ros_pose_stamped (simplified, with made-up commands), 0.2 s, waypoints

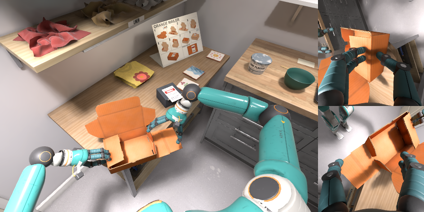R 433 -217 916, -3 53 -85, 65 66 39, 126, tips 0 -75 145, 12 74 146, -12 75 146. L 481 52 873, -14 -73 -67, 15 65 -75, 23, tips 0 21 146, 12 -20 146, -12 -19 146. Base. Camera 105 21 1582, 55 -35 -76, -52 -86 2
right_pose: {position: {x: 0.4328, y: -0.2168, z: 0.9165}, orientation: {x: -0.327, y: -0.904, z: -0.253, w: 0.107}}
right_gripper: {position: 0.1261}
right_thumb: {thumb_x: 0.0000, thumb_y: -0.0753, thumb_z: 0.1447}
right_index: {index_x: 0.0115, index_y: 0.0744, index_z: 0.1456}
right_middle: {middle_x: -0.0115, middle_y: 0.0749, middle_z: 0.1456}
left_pose: {position: {x: 0.4808, y: 0.0519, z: 0.8733}, orientation: {x: -0.098, y: -0.907, z: 0.407, w: 0.031}}
left_gripper: {position: 0.0232}
left_thumb: {thumb_x: 0.0000, thumb_y: 0.0208, thumb_z: 0.1459}
left_index: {index_x: 0.0115, index_y: -0.0198, index_z: 0.1463}
left_middle: {middle_x: -0.0115, middle_y: -0.0194, middle_z: 0.1464}
base: {forward: 0.0000, left: 0.0000, turn_left: 0.000}

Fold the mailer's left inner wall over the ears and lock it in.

right_pose: {position: {x: 0.4503, y: -0.1876, z: 0.9200}, orientation: {x: -0.264, y: -0.937, z: -0.219, w: 0.066}}
right_thumb: {thumb_x: 0.0000, thumb_y: -0.0733, thumb_z: 0.1457}
right_index: {index_x: 0.0115, index_y: 0.0704, index_z: 0.1465}
right_middle: {middle_x: -0.0115, middle_y: 0.0699, middle_z: 0.1466}
left_pose: {position: {x: 0.4804, y: 0.0530, z: 0.8695}, orientation: {x: -0.098, y: -0.908, z: 0.406, w: 0.032}}
left_gripper: {position: 0.0207}
left_thumb: {thumb_x: 0.0000, thumb_y: 0.0205, thumb_z: 0.1458}
left_index: {index_x: 0.0115, index_y: -0.0163, index_z: 0.1455}
left_middle: {middle_x: -0.0115, middle_y: -0.0196, middle_z: 0.1464}
base: {forward: -0.0002, left: 0.0006, turn_left: -0.001}
